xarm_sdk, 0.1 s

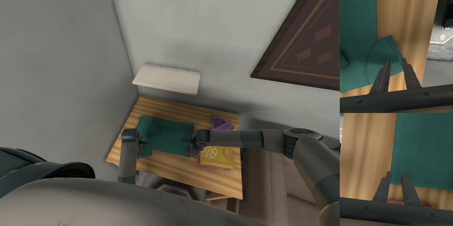R 423 -20 42, 1 21 -98, 100 1 1, 27. L 342 270 37, 0 0 -100, -98 -22 0, 30. Base. Head 14 54. Camera 125 17 868, 56 14 -81, 25 -97 0
right.set_servo_cartesian([422.9, -20.4, 41.7, 179.4, -11.9, 90.4])
right.set_gripper_position(181)
left.set_servo_cartesian([342.4, 270.4, 36.9, 179.9, 0.3, -77.4])
left.set_gripper_position(200)
base.move(0.0, 0.0, 0.0)
head.move(14.3, 54.3)

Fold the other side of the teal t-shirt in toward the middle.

right.set_servo_cartesian([422.8, -20.4, 41.6, 179.4, -11.9, 90.4])
left.set_servo_cartesian([340.3, 270.3, 35.5, 179.4, -0.2, -75.1])
base.move(0.2, 0.0, 0.0)
head.move(14.4, 54.3)
